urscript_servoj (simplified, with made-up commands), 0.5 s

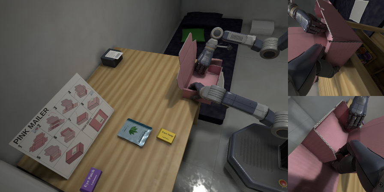R joints 19 36 -21 65 51 -84 -91, 560 -144 800, 25 2 -97, 4 100 3, 0, tips 20 43 122, 20 55 127, 5 52 125, -12 48 121, -27 47 109. L joints -3 22 0 81 35 -69 -102, 567 87 807, 59 4 -81, -2 100 4, 3, tips 12 -42 123, 16 -59 125, 3 -60 124, -12 -61 121, -28 -64 109. Torso joints 566. Base. Camera 474 750 1613, 34 -56 -76, -92 -38 -14
right: servoj([0.3318, 0.6307, -0.3704, 1.1260, 0.8901, -1.4660, -1.5871])
right: rq_move(255)
right: set_thumb([0.020, 0.043, 0.122])
right: set_index([0.020, 0.055, 0.127])
right: set_middle([0.005, 0.052, 0.125])
right: set_ring([-0.012, 0.048, 0.121])
right: set_little([-0.027, 0.047, 0.109])
left: servoj([-0.0511, 0.3777, -0.0013, 1.4106, 0.6161, -1.2100, -1.7722])
left: rq_move(247)
left: set_thumb([0.012, -0.042, 0.123])
left: set_index([0.016, -0.059, 0.125])
left: set_middle([0.003, -0.060, 0.124])
left: set_ring([-0.012, -0.061, 0.121])
left: set_little([-0.028, -0.064, 0.109])
set_torso([0.566])
set_base([0.000, 0.000, 0.0000])

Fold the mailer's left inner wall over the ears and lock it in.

right: servoj([0.3295, 0.6359, -0.3747, 1.0756, 0.8727, -1.4549, -1.5984])
right: set_thumb([0.020, 0.074, 0.104])
right: set_index([0.019, 0.030, 0.115])
right: set_middle([0.005, 0.041, 0.120])
right: set_ring([-0.011, 0.045, 0.119])
right: set_little([-0.027, 0.048, 0.109])
left: servoj([-0.0447, 0.3431, 0.0045, 1.3639, 0.6487, -1.1228, -1.8582])
left: rq_move(255)
left: set_thumb([0.020, -0.073, 0.106])
left: set_index([0.020, -0.039, 0.117])
left: set_middle([0.004, -0.051, 0.121])
left: set_ring([-0.012, -0.058, 0.120])
left: set_little([-0.028, -0.060, 0.109])
set_torso([0.563])
set_base([0.000, 0.000, -0.0006])
